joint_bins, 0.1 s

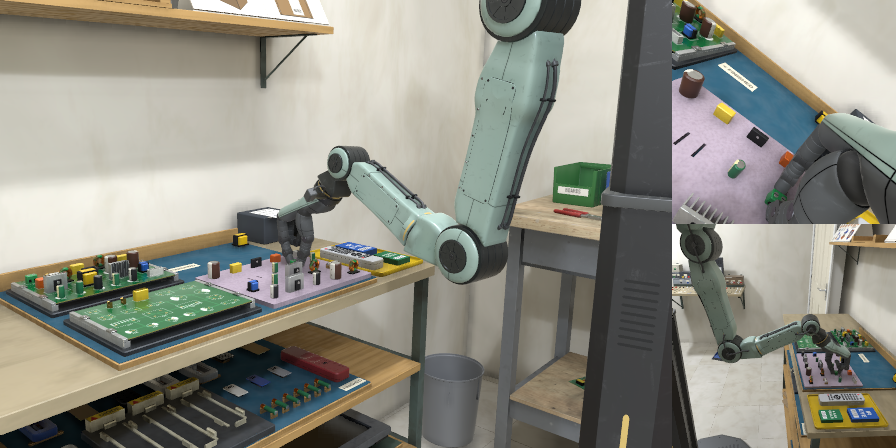R joints 20 6 111 5 -77 -7, 592 -151 42, 6 -1 -100, 97 -22 6, 1, tips 19 40 149, 21 70 151, 8 52 89, -13 48 80. Torso joints 678. Base. Camera -158 1022 418, 47 -86 -21, -87 -49 1

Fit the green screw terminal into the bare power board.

126 130 132 127 123 130 0 128 131 127 129 125 127 128 128 126 128 128 126 128 128 128 128
